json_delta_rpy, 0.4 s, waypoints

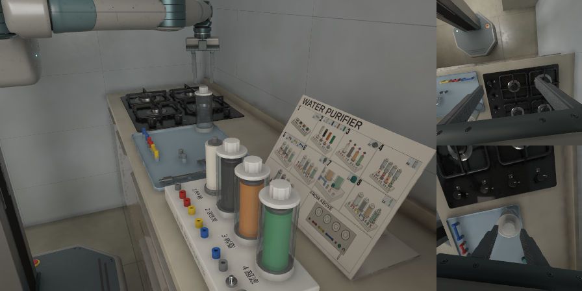R 697 106 218, 0 0 -100, 94 -35 0, 54. L 381 416 452, 0 0 -100, 0 100 0, 128. Base. Camera 239 -1180 532, 34 85 -40, 93 -38 -1

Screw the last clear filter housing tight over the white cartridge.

{"right": {"position": {"x": -1.0, "y": 1.8, "z": -31.6}, "rotation": {"roll": 0.1, "pitch": 0.0, "yaw": 0.0}}, "left": {"position": {"x": 0.0, "y": -0.1, "z": 0.0}, "rotation": {"roll": 0.1, "pitch": -0.1, "yaw": 0.0}}, "base": {"forward": 0.1, "left": 0.1, "turn_left": 0.0}}
